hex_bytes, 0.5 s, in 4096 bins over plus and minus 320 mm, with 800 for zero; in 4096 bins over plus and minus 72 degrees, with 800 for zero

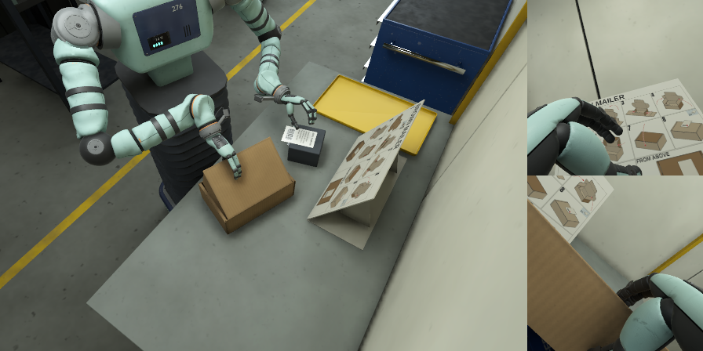R -91 806 598, 16 96 -24, 54 -29 -79, 57, tips 13 7 105, 18 74 106, 3 79 105. L 135 782 765, 31 57 -76, -75 64 17, 40, tips 13 -13 104, 18 -65 106, 3 -66 105. Base. Camera 1773, 0 81 58, 100 -1 0

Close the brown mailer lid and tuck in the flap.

7FF7AD85E70C7FC8027C9800800800800800800800800800800800800800800800823800800800800800800800800800800800800
